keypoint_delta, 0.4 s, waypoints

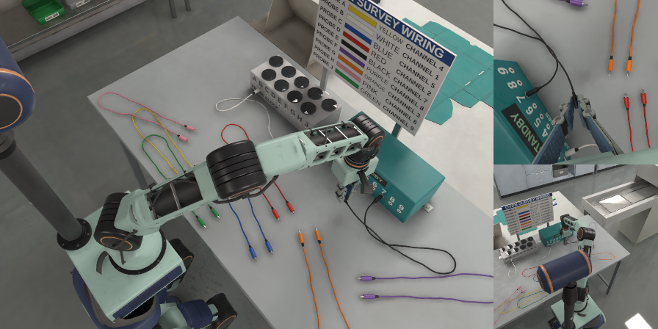R 253 1062 589, 0 100 0, -89 0 -45, 11. Base. Camera 1134, -2 84 55, 100 2 0

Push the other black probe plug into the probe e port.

R427498600493501488507501514 B500500500
